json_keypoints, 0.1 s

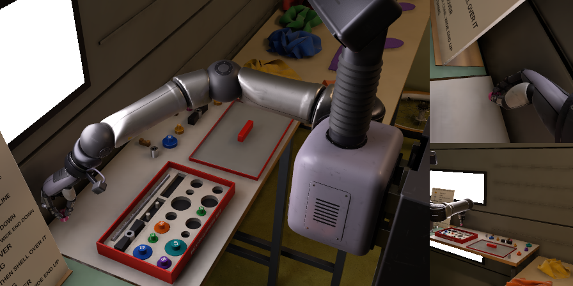R 596 152 59, 0 0 -100, 81 59 0, 5, tips 13 30 104, 20 45 105, 5 49 106, -9 34 51. Base. Camera -88 762 914, 36 -70 -61, -89 -46 0
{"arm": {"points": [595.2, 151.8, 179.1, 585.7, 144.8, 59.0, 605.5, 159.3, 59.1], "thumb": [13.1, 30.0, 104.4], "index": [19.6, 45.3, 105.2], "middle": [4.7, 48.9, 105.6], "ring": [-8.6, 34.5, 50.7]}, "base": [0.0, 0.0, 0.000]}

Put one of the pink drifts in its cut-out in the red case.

{"arm": {"points": [544.7, 131.5, 198.3, 537.1, 125.7, 78.2, 552.8, 138.1, 78.3], "thumb": [13.0, 34.7, 103.0], "index": [19.3, 44.2, 104.9], "middle": [4.7, 45.3, 104.0], "ring": [-8.6, 34.6, 50.4]}, "base": [-0.1, -0.1, 0.000]}
